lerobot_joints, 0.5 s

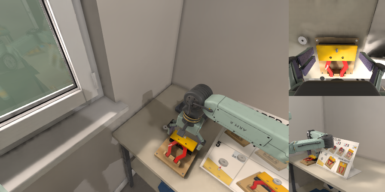R joints 58 96 -85 127 -83 91 -98, 604 38 51, 0 0 -100, -21 -98 0, 120. Torso joints 610. Base. Camera 232 40 570, 68 36 -64, 47 -89 0
{"j1.pos": 58.3, "j2.pos": 95.6, "j3.pos": -84.7, "j4.pos": 127.4, "j5.pos": -82.5, "j6.pos": 90.7, "j7.pos": -98.2, "grip.pos": 100, "t1.pos": 610.3, "forward.pos": 0.0, "left.pos": 0.0, "turn_left.pos": 0.0}

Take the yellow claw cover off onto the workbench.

{"j1.pos": 58.2, "j2.pos": 95.5, "j3.pos": -85.1, "j4.pos": 127.5, "j5.pos": -83.0, "j6.pos": 90.5, "j7.pos": -98.1, "grip.pos": 67, "t1.pos": 610.3, "forward.pos": -0.2, "left.pos": 0.0, "turn_left.pos": 0.0}
